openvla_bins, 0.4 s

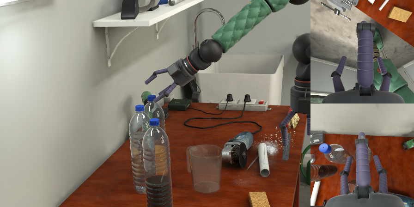R -1 -41 1798, -76 55 36, -11 -65 75, 73. L 388 101 1326, 7 96 29, -61 -19 77, 102. Camera 795, -6 -96 -29

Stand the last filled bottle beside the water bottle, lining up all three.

138 136 68 126 104 110 183 128 128 128 128 128 128 255
